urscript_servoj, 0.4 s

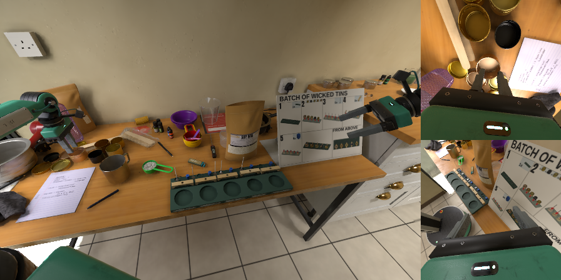R joints -61 135 53 72 164 -69 98, 697 -263 233, 3 77 -64, 100 -4 0, 100. L joints 83 90 -83 77 -90 90 -74, 452 754 70, 0 0 -100, -87 -49 0, 30. Torso joints 468. Base. Head 18 38. Camera 136 28 522, 75 24 -62, 31 -95 0
servoj([-1.0669, 2.3517, 0.9289, 1.2539, 2.8638, -1.2069, 1.7063]) # right
rq_move(23) # right
servoj([1.4549, 1.5642, -1.4486, 1.3359, -1.5716, 1.5722, -1.2856]) # left
rq_move(186) # left
set_torso([0.468])
set_base([0.000, 0.000, 0.0000])
set_head([0.3129, 0.6623])

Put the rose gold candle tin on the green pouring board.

servoj([1.4330, 1.5448, -1.4595, 1.3055, -1.5646, 1.5407, -1.2962]) # left
rq_move(88) # left
set_base([0.000, 0.000, 0.0002])
set_head([0.3108, 0.6626])
